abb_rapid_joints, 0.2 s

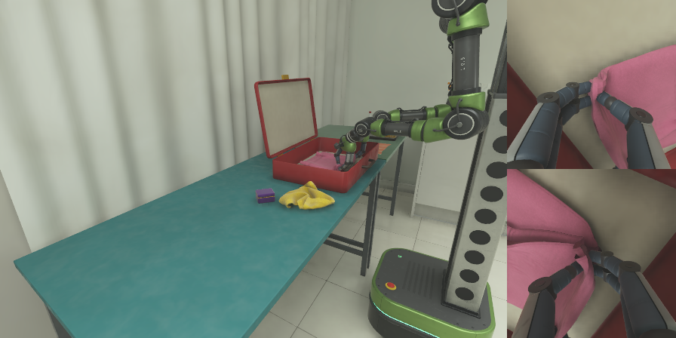R joints -21 -17 105 1 -36 171, 437 -94 41, 21 0 -98, -87 -46 -18, 3, tips 0 -16 144, 12 3 146, -12 5 145. L joints -17 -18 105 9 -37 161, 438 112 42, 21 0 -98, 86 -48 18, 2, tips 0 13 144, 12 -7 145, -12 -5 145. Torso joints 708. Base. Camera 55 1344 473, 56 -76 -33, -81 -58 -4
T_ROB_R: MoveAbsJ [-21.0,-17.2,104.6,1.4,-36.4,170.7], vmax, fine, tool0;
T_ROB_R: g_MoveTo 2.9;
T_ROB_R: Set_thumb [0.0,-15.8,144.4];
T_ROB_R: Set_index [11.5,3.4,146.2];
T_ROB_R: Set_middle [-11.5,5.0,145.2];
T_ROB_L: MoveAbsJ [-16.6,-17.9,105.1,9.0,-36.9,161.0], vmax, fine, tool0;
T_ROB_L: g_MoveTo 1.5;
T_ROB_L: Set_thumb [0.0,12.8,143.8];
T_ROB_L: Set_index [11.5,-6.8,145.1];
T_ROB_L: Set_middle [-11.5,-4.7,144.6];
Set_torso [708.1];
Set_base [0.0,0.0,0.0];

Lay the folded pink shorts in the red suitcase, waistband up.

T_ROB_R: MoveAbsJ [-20.5,-16.6,104.5,3.0,-38.1,169.1], vmax, fine, tool0;
T_ROB_R: g_MoveTo 0.0;
T_ROB_R: Set_thumb [0.0,-0.8,137.4];
T_ROB_R: Set_index [11.5,-2.6,141.2];
T_ROB_R: Set_middle [-11.5,0.0,141.2];
T_ROB_L: MoveAbsJ [-16.0,-17.4,105.0,10.5,-38.6,159.7], vmax, fine, tool0;
T_ROB_L: g_MoveTo 0.4;
T_ROB_L: Set_thumb [0.0,0.8,137.8];
T_ROB_L: Set_index [11.5,-0.8,141.1];
T_ROB_L: Set_middle [-11.5,-0.7,141.6];
